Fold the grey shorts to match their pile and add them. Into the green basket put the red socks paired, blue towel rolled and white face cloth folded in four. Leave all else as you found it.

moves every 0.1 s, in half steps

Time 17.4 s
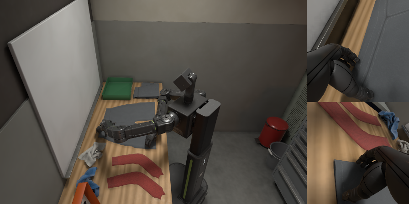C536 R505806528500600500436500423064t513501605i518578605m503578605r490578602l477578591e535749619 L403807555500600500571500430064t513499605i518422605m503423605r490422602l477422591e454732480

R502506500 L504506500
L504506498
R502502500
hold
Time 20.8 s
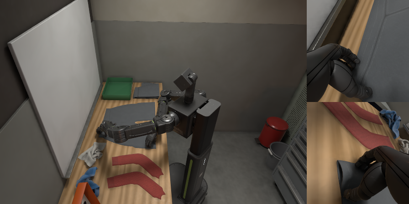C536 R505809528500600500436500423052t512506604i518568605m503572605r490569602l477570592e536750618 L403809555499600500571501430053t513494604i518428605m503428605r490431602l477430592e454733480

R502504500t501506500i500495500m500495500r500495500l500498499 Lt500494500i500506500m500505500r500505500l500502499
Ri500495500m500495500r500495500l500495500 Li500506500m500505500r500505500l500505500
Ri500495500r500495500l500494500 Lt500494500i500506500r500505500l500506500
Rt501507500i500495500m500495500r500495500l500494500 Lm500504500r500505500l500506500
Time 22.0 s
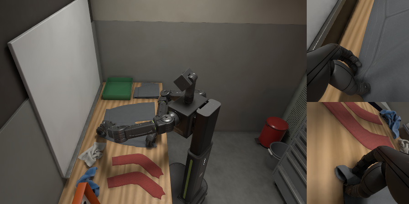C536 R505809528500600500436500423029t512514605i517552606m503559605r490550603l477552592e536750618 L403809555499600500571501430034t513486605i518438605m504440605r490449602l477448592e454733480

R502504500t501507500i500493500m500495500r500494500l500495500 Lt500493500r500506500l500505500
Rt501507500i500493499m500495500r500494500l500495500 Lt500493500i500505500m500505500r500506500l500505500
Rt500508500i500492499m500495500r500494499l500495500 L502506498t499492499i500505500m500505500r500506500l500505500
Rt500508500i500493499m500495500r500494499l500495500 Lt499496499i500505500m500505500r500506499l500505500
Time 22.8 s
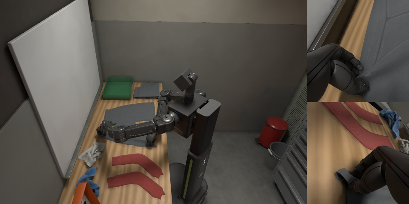C536 R505809528500600500436500423009t512522605i517539604m503547605r489539602l476540592e536750618 L403809555499600500571501430021t513482604i517448606m504450605r489461602l476460592e454733480

Rm500495500 Li500506500m500505500
Ri500499500m500495500 Li500507500m500505500
Rm500495500 L504506496i500507500m500505500
Rm501494500 Li500508499m500506500
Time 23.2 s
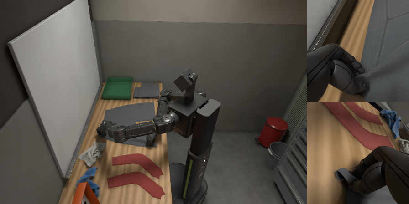C536 R505809528500600500436500423006t512522605i518539604m503543606r489538602l476540592e536750618 L403808555499600500571501430015t513482604i518454607m504455606r489462602l476460592e454733480

Rt501505500i500502501m501498500 Li500508498m500506500
Rt502520495i499494498m501496498 Li500507498m500506500
Rt504534486i498486493m501492495 L502504498t500487498i500505498m500502499
R502504500t506541477i497479488m501488493 L502504498t502472492i499512495m500504497
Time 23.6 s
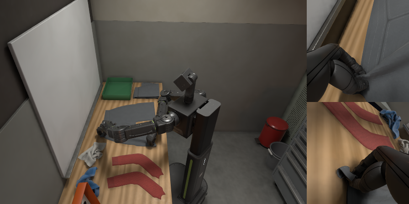C536 R505809528500600500436500423001t512527604i518540605m505542606r489538602l476540592e536750618 L403809555500600500571500430005t513478604i518462604m504461605r489462602l476460592e454733480

Lt504460482i498517490m501508494
R502504500 L502504498t505461479i498519488m501509494
Rt506539477i496478487m501486493 Lt505461479i499520488m501509495
L500506500m502509495
R502506500 Lt505462479i497521487m501510495
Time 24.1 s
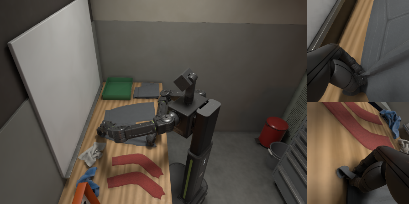C536 R505809528500600500436500423000t512528604i518540605m503541606r489538602l476540592e536750618 L403809555500600500571500430000t513474604i517461604m504461604r489462602l476460592e454733480

Rt506540477 Lt505461478i497522487m501511494
R502504500
Rm501486492
Lt505460478m501511494
hold
Rt506540476
L502504498t505460477
hold
L502506498
hold
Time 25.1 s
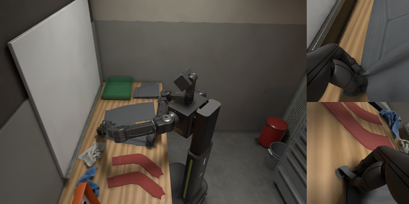C536 R505809528500600500436500423000t512528604i518540605m504541606r489538602l476540592e536750618 L403809555500600500571500430000t514474604i518461605m504463605r489462602l476460592e454733480

hold
hold
hold
hold
hold
hold
hold
hold
L502504500
hold
L502506500
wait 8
R504492504e508508504 L502496500
R504480506e512512508 L504484502
R502460512496500498500e513502519 L504470504498500500500
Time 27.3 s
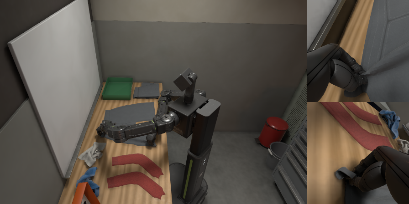C536 R505807529500600500436500423000t513529604i518540605m504542606r489538602l476540592e537751619 L403808555500600499571500430000t514474604i518461605m504463605r489462602l476460592e454732480

R503446516 L506458508
R503438520494500500500 L508456510496502500500t505460477
R503438524494500500500 L508458510496502500500
R501438528492500500500 L506464512494500500500
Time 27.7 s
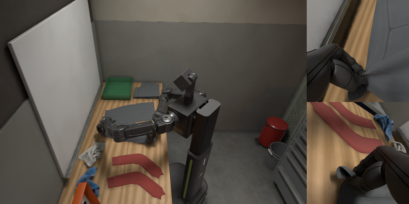C536 R505797532500600496436498423000t513529604i518540605m504542606r489538602l476540592e538748623 L404801557500600497571498429000t514473604i518461605m504463605r489462602l476460592e454730480

R501438532492500500500 L505468514
R501440536492500500500 L505470516494500500500
R502442538492500502500 L505472518
R502446540492500500500 L505474518494500500500
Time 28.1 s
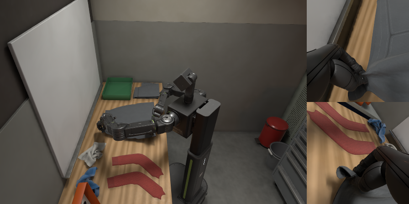C536 R504787538500600492436494423000t513529604i518540605m504542607r489538602l476540592e542742630 L404796559500600494571496429000t514473604i518460605m504463605r489462602l476460592e454728481

R502448542492500500500 L505476518494500502500
R502452546490500500500e538466544 L505478518494500502500
R502454548488500500500 L505478518492500502500
R502456550488500500500 L503478518492500500500
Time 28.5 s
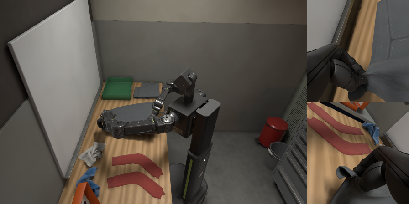C536 R504779545500599486436489424000t513529604i518540605m504542607r489538602l476540592e548736637 L405793562500600490571493430000t514473604i518460605m504463605r489462602l476460592e453726484

R502458552488500500500 L503478518492500500500
R502462554488500502500 L503478518492500500500
R502464556486500501500 L505480520490500500500
R502466560486500499500 L505480520490500500500
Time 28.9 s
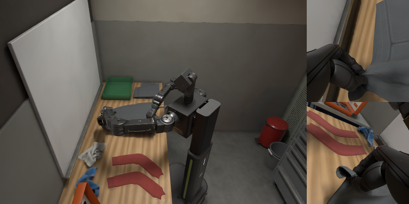C536 R504772554500598478436483425000t513529604i518540605m504542607r489538602l476540592e557734644 L405790565500599485571489430000t514473604i518461605m504463605r489462602l476460592e452725488

R502468562486500499500 L505482520490500502500
R502470560488500500500 L503482518492500502500
R502476554490500500500 L503486518494500502500
R502482546492500500500m501484491 L503488514494500500500
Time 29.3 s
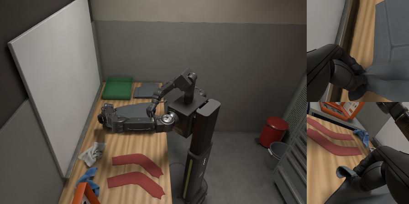C536 R504767564500596471436478426000t513529604i518540605m504542607r489538602l476540592e566734649 L405787568500598481571487431000t514473604i518461605m504463605r489462602l476460592e452723493

R503486536494500500500 L504492510
R503492522 L502494506
R504496510498500500500 L502496502
hold
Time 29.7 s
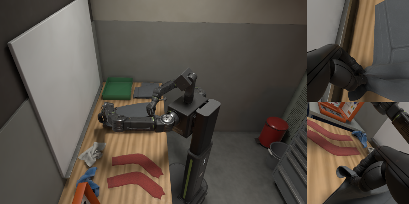C536 R504766568501595469436477427000t513529604i518540605m504542607r489538602l476540592e570735651 L405786569500598479571485431000t514473604i518460605m504463605r489462602l476460592e451723495

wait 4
R502500498
hold
hold
hold
B501499500
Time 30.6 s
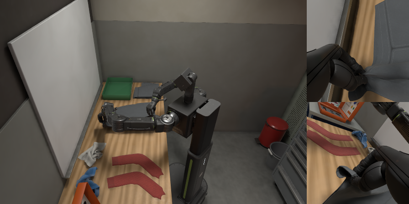C536 R504766568501595469436477427000t513529604i518540605m504542607r489538602l476540592e570735651 L405786569500598479571485431000t514473604i518460605m504463605r489462602l476460592e451723495

B505494500
B514484500
B524473500
B533463499
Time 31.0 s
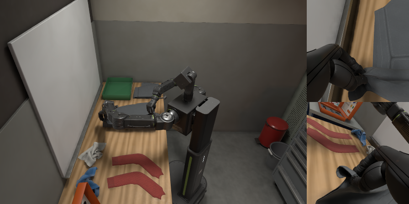C536 R504766577501595470436477427000t513529604i518540605m504542607r489538602l476540592e571735659 L405786579500598480571486431000t514473604i518460605m504463605r489462602l476460592e451723503

B538457499
B540454499
B539455500
B535459500
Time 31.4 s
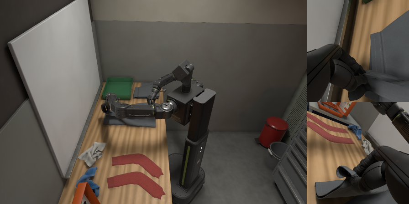C536 R504766603501595469436477427000t513529604i518540605m504542607r489538602l476540592e571735683 L405786605500598479571485431000t514473604i518460605m504463605r489462602l476460592e452723527

B529467500
B520478499
B510489499
hold
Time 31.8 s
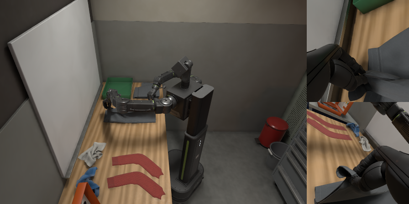C536 R505766615500595469436476427000t513529604i518540605m504542607r489538602l476540592e571735697 L406786617500598479571485431000t514473604i518460605m504463605r489462602l476460592e452723541

hold
hold
hold
hold
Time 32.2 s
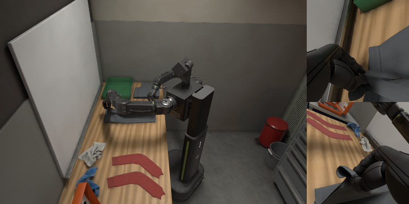C536 R504766613501595469436477427000t513529604i518540605m504542607r489538602l476540592e571735696 L405786616500598479571485431000t514473604i518460605m504463605r489462602l476460592e452723541

hold
hold
hold
hold
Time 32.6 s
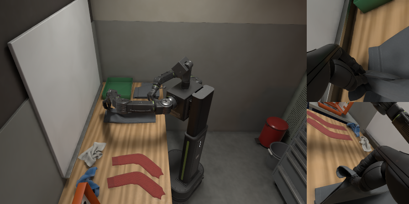C536 R504766613501595469436477427000t513529604i518540605m504542607r489538602l476540592e571735697 L405786616500598479571485431000t514473604i518460605m504463605r489462602l476460592e452723541

R501502514498500500500 L502500504498500500500
R501504528494500500500 L502500510496500500500
R498508548490500500500 L501502514492500500500
R498512560486500501500 L501504518490500502500
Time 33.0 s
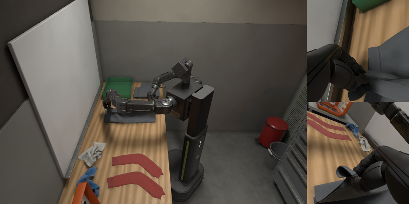C536 R504767618501594466436474428000t513529604i518540605m504542607r489538602l476540592e574737697 L405787617500597477571483431000t514473604i518460605m504463605r489462602l476460592e452723543

R497516566484500501500 L501506520490500502500
R497520568484500501500 L501508520490500502500
R497522566484500501500 L499508520490500500500
R497524564484500499500 L499510520490500500500
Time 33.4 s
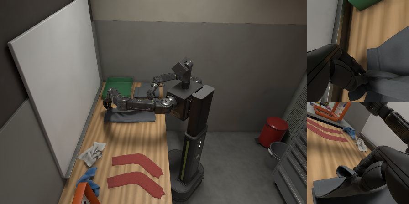C536 R503770630500590457436467431000t513529604i518540605m504542607r489538602l476540592e582744698 L405788620500596471571479432000t514473604i518460605m504463605r489462602l476460592e451724549

R498526562484500499500 L499510518490498500500
R498528560484500499500 L499510518490498502500
R498530558484500501500 L501510516490500502500
R498530556484500501500 L501512516488500502500
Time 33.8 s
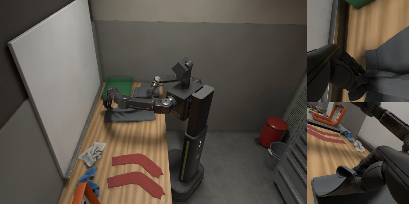C536 R502775640500586448436460434000t513529604i518540605m504542607r489539602l476540592e586750697 L404790623500594465571475434000t514473604i518460605m504463605r489462602l476460592e452725556

R498532554486500501500 L501514514488500502500
R498534552486500499500e502524492 L499514516488500502500
R498536550486500499500e498522492 L499514516490500500500
R498536548486500499500e494522490 L499514514490500500500
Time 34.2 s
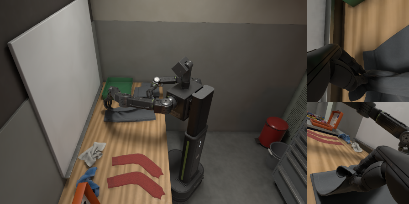C536 R501781648500581441436455438000t513529604i518541605m504542607r489539602l476540592e588755696 L404793626500591459571471436000t514473604i518460605m504463605r489462602l476460592e453726563

R498540546488500502500e492526488 L502516512492500500500
R498544544488500502500e489526486 L502518512492500502500
R498550544488500500500 L502520512492500502500
R498550542488500500500 L502520512492500502500
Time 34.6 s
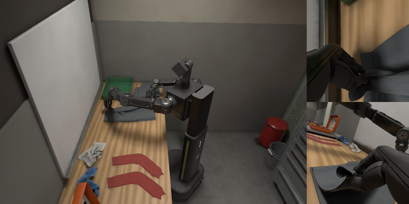C536 R501789656500576435436450441000t513529604i518541605m503542607r489539603l476540592e587759694 L404796628500589454571468437000t514473604i518460605m504463605r489462602l476460592e455728569

R498550538488500500500 L502520512492500500500
R499548532490500500500 L502518510492500500500
R499540524492500500500i496477486 L500514506
R501530518494500500500 L502512504496500500500
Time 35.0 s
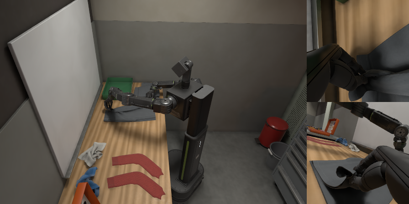C536 R500796661501571430436446445000t513530604i518541605m503543608r489539603l476540592e584764691 L403800630500587451571465439000t514473604i518460605m504463605r489462602l476460592e457731574

R502516510
hold
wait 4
L502498496
R500498498 L502500496
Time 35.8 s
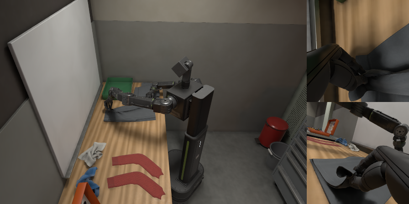C536 R500798662501571429436446445000t512530604i518541605m503543608r489539603l476540592e583765690 L403800630500587450571465439000t514473604i518460605m504463605r489462602l476460592e457732576

hold
hold
hold
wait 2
R502486490502500500500 L502492490
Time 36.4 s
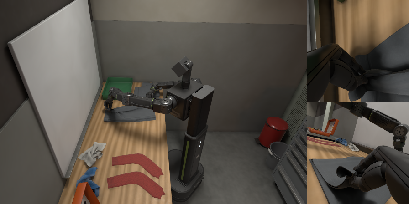C536 R500798662501571429436446445000t512530604i518541605m503543608r489539603l476540592e582765690 L403801630500587450571465439000t514473604i518460605m504463605r489462602l476460592e457732575

R503474480504500500500 L503484482502500500500
R503456466506500500500 L503476472504500500500
R506446456506500500500e517478517 L503470466506500500500
R506440448508500500500e517474519 L503470462508500500500
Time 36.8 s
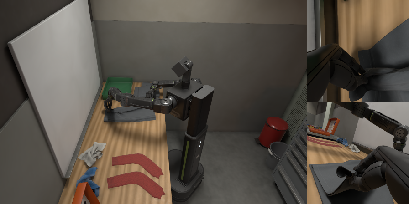C536 R500791657501573432436448443000t512530604i518541605m503543608r489539603l476540592e585762692 L404797626500588452571466438000t514473604i518460605m504463605r489462602l476460592e455729570

R506440444508500500500e513472517 L502470460508500500500
R506440442508500500500e509474514 L502472458508500500500
R506442442508500500500 L502474458508500500500
R504446442506500500500 L504478458
